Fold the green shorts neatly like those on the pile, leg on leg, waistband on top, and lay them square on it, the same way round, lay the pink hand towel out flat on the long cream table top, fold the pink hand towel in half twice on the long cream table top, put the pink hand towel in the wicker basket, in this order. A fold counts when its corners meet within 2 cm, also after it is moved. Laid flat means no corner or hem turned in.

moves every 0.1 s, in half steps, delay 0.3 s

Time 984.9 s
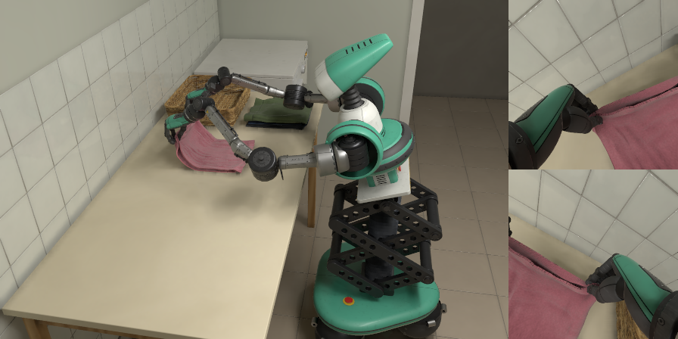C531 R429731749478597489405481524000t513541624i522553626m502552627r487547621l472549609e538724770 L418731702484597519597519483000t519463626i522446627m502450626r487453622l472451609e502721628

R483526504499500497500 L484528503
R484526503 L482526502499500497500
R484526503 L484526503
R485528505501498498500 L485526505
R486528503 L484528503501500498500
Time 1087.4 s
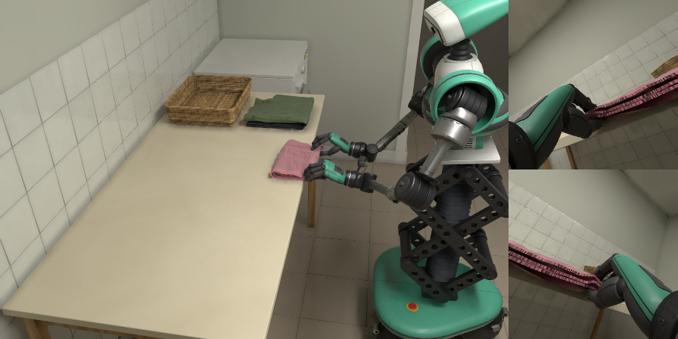C531 R555759718412546513458413524010t515532624i520556627m504558625r488553622l473551609e670730755 L544759672415545527548588503008t516467625i522445627m504444627r487450623l472451609e616724584

hold
Ri500481493
hold
Rt503523492i501481493
Rm500494498l500499500
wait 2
Ri500481493
Rt502524492
hold
Rt501526491m500494498l500499500
hold
Rm500493498
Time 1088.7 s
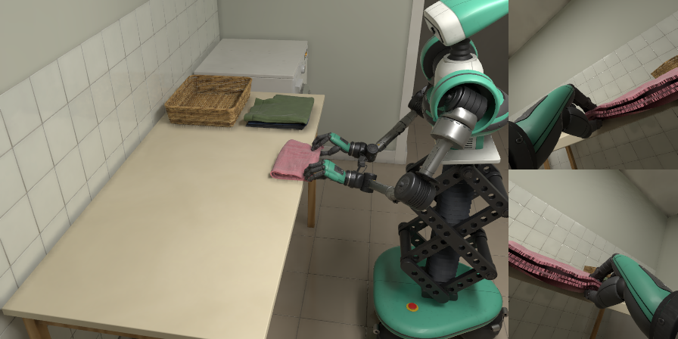C531 R555759718412546513458413525009t516531625i524553627m504557625r487553622l472550609e670730755 L544759672415545527548588503008t516467625i522445627m504444627r487450623l472451609e616724584

hold
Ri494483493
Rt501527491
Ri497482493
Rt504526491
Rt504526491
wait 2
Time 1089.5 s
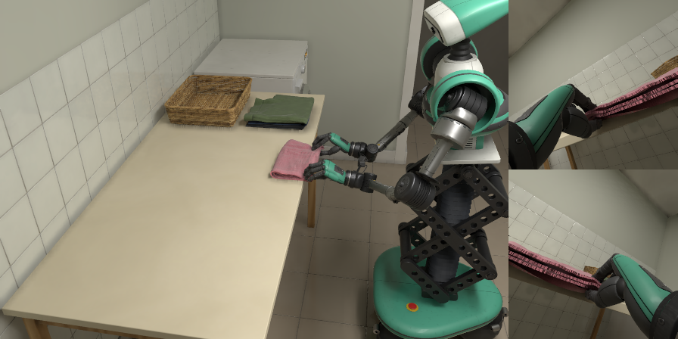C531 R555759718412546513458413525009t514531625i519554627m504556626r487552622l472549609e670730755 L545759672415545527548588503008t516467625i522445627m504444627r487450623l472451609e616724584

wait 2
R497504503 L500506500
R497502503502500501500 L500504500500498500500
R497498503501500503500 L500500500
R497494503501500503500 L497496501502500501500
R497490503502500505500 L498494499501500503500
R497486503502500505500 L500490500502498505500
R497486501502502507500 L500488500502498507500
R497486501503502510500 L500486500503498510500
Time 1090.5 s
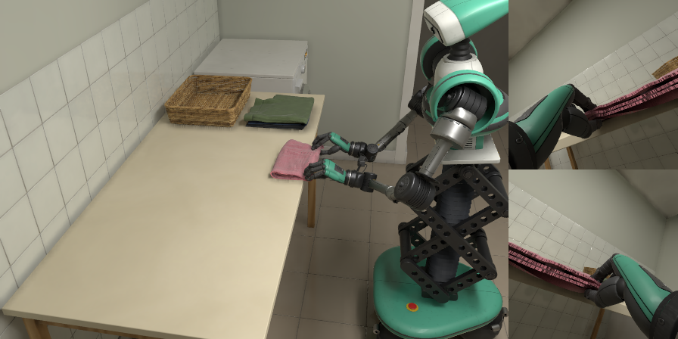C531 R555758718412545513459412524008t515531625i520554627m504556626r487552621l472549609e670730756 L544758672415545527547588503008t516467625i522445627m504444627r488451622l472451609e616724584

R498488499502502511500 L498486499502498511500
R498488499502502511500 L497488501502498511500
R498488499503500510500 L496490500503498510500
R497490501504500508500 L497490501502500507500
R499494502502502507500 L497492501502500505500
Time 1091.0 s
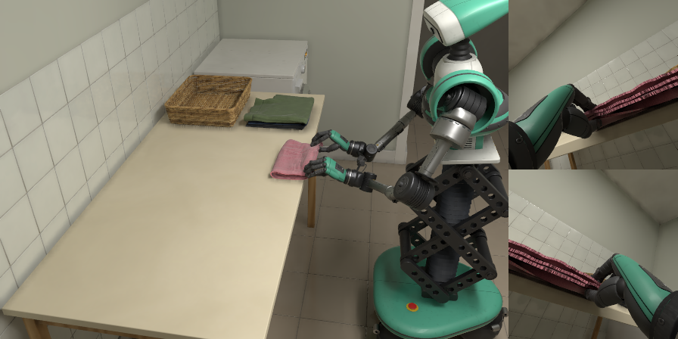C531 R554754719409538515466409522008t515532625i520554627m504556626r487551621l472549609e669730755 L544755672411538526541591506007t516467624i522445627m504444627r488452622l472451609e616724585

R500496500 L498494499500500504500
R500496500 Lt501477492
hold
hold
R500500500
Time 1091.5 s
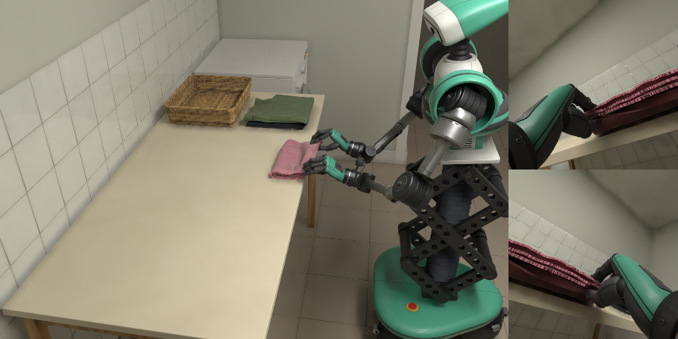C531 R553752719407532517472406521008t515532625i520554627m504556626r487551621l472549609e668731754 L543752673409532526535593507007t516466624i522444627m504444628r488452622l472451609e615725586

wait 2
R500502500 L503502499
R503504499499500502500 L503504499
R504506500 L503506499502498501500
R504510500 L503508499
R504512500 L504512500501500503500
R504514500501500503500 L505514498
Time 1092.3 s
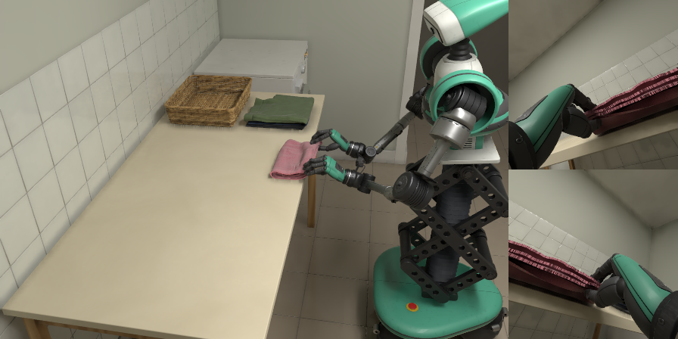C531 R553752719406531517473406522008t515532625i520554627m504556626r487551621l472549609e668731754 L543753672409532526535594507007t516466624i522444627m504444628r488452622l472451609e615725586

R504514500 L505514498
R503514499 L504514500
R503514499 L503514499
R502512501 L502512501
R500508500 L502508501
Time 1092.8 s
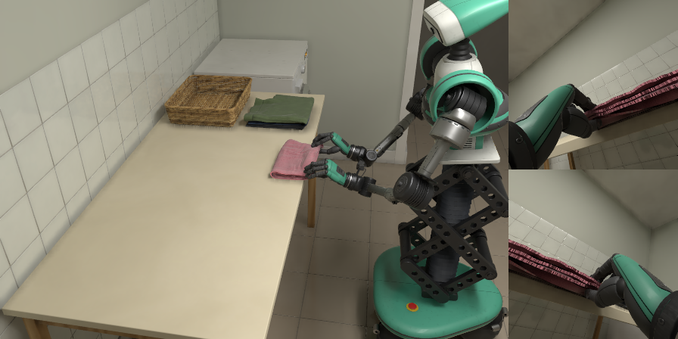C531 R554756718406530517473406521008t515532625i520554627m504556626r487551621l472549609e668731753 L545756672409531526534594508007t516466624i522444627m504444628r488452622l472451609e616726588

R500504500 L501506498
hold
R500502500
hold
hold
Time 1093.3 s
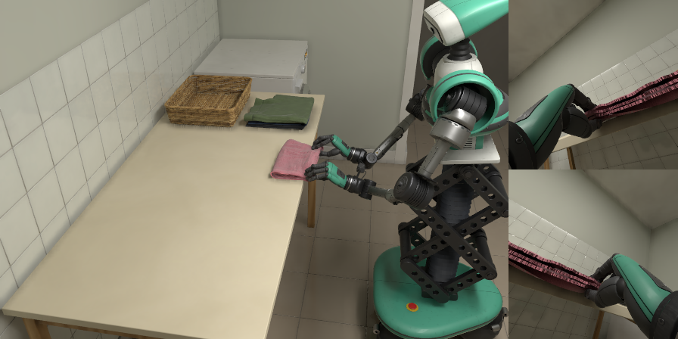C531 R555758718406530517474406521008t515532625i520554627m504556626r487551621l472549609e667732752 L545759672408530526534594508007t516467624i522445627m504444628r488451622l472451609e617727589

Rr501498499l500501501 Lr500502499
Rt501515495i500492497m500501499r500506501l497508502 Lt500487496i499508497m500502497r499494500l498492502
Rt500496499i501512500m500514500r500515501l497520502 Lt499506499i499489500m499487499r499483501l497481502
Rt500482499i500523500m500518499r500524500l500531500 Lt499520500i499480499m499475499r499473500l500469500
Rt500480499i500526497m500522499r501520500 Lt499523500i499478498m500479498r500477500
R500500500t500483499i500520497r501511500 Lt499518500i500481498m500486498r502488499
Rt500494500i500508499r500508500l502506499 Lt500507500i500491499m500496499r501492499l502494499
Rm500502500l501503499 Lt500501500i500497500m500499500l501497499
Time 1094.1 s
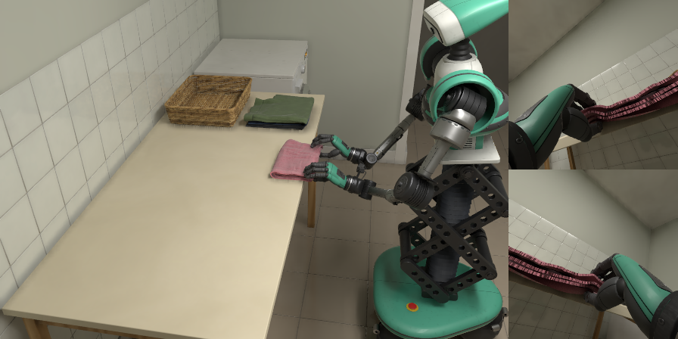C531 R555759718406530517473406521033t515522624i521569627m504571625r487570622l470574611e667732752 L545759672408531526534594508034t515478624i521431627m504426627r486430623l470426611e617727589

Ri500499501 Li500501500
Lt500499500i500501500
Lt500499500
L500502500
R502500501
R502502501 L502502501
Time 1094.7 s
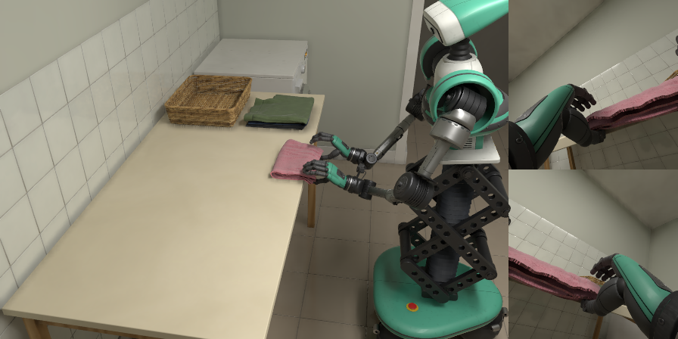C531 R555759718406530517474406521055t515512624i521582626m504582625r488582622l472584609e667732752 L545759672408531526534594508055t515488624i521419625m504418625r487418621l472416609e617727589

L502502501
R501502498
R503502499 L500502500497500501500
R502504501
R502504501498502499500 L500502500
